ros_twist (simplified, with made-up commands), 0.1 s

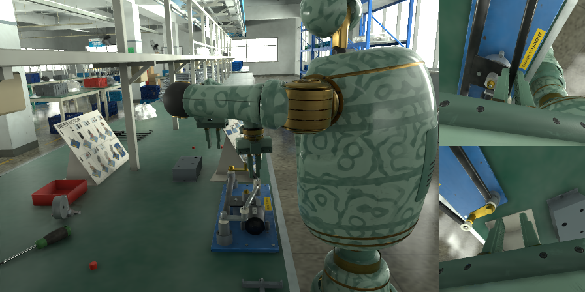R 552 -98 184, 3 -13 -99, 95 30 -1, 27. L 333 -10 131, 0 -1 -100, -78 -63 1, 11. Base. Camera -192 929 500, 56 -79 -25, -82 -57 -4

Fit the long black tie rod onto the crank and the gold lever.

right_twist: {linear: {x: 0.000, y: 0.000, z: 0.000}, angular: {x: 0.00, y: 0.00, z: 0.00}}
right_gripper: {position: 0.027}
left_twist: {linear: {x: -0.001, y: -0.001, z: -0.029}, angular: {x: 0.00, y: 0.00, z: 0.00}}
left_gripper: {position: 0.000}
cmd_vel: {linear: {x: 0.000, y: 0.000}, angular: {z: 0.00}}
